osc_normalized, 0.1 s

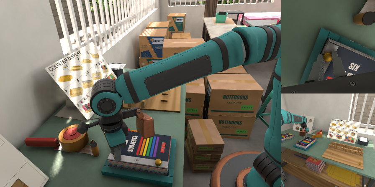R 733 39 889, 0 0 -100, 32 -95 0, 19. Base. Camera 669 472 1369, -5 -86 -51, -99 9 -5

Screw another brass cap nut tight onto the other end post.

[0.002, 0.001, 0.000, 0.000, 0.001, -0.004, 0.47, 0.000, 0.000, 0.000]
